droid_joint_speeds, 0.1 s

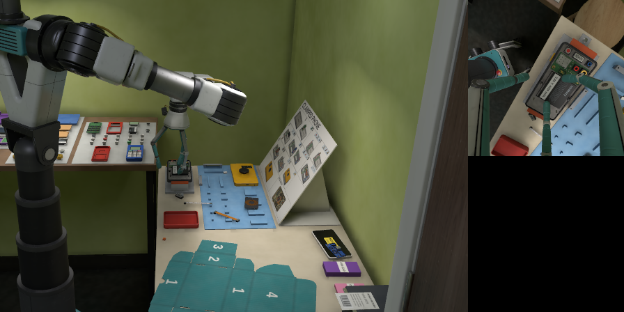R joints 60 40 -77 94 -109 83 -79, 473 -105 861, -5 7 -100, 66 -75 -8, 69, tips 0 -43 200, 34 23 200, -33 21 200. Torso joints 461. Base. Camera -912 -1261 1677, 77 50 -39, 56 -82 4

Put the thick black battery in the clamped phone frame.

[0.00, 0.00, 0.00, 0.00, 0.00, 0.00, 0.00, 0.67, 0.000, 0.000, 0.000, 0.013, 0.005, 0.003, -0.013, 0.005, 0.003, 0.000, 0.000, 0.000, 0.00]
